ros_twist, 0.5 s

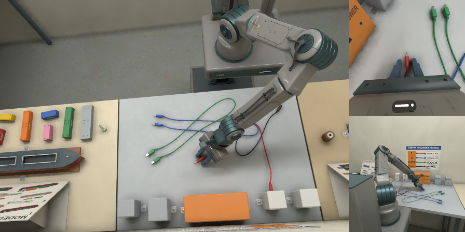R 542 -173 16, 29 -51 -81, -86 -51 1, 28. Base. Camera 770 -170 1155, -34 -9 -94, 3 99 -10

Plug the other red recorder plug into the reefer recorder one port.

twist: {linear: {x: 0.001, y: 0.000, z: -0.001}, angular: {x: 0.00, y: 0.00, z: -0.01}}
gripper: {position: 0.000}
cmd_vel: {linear: {x: 0.000, y: 0.000}, angular: {z: 0.000}}
